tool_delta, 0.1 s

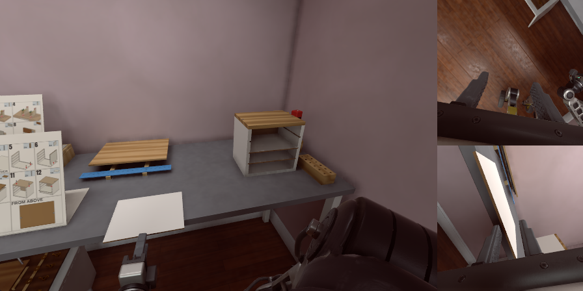R -207 462 347, -19 2 98, 6 -100 3, 30. L -405 150 -79, -23 96 18, 61 0 79, 70. Base. Head -52 25. Camera 1243, 0 43 90, 100 0 0

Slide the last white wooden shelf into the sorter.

R500482506497504493500 L499501500500500501500 B500500500
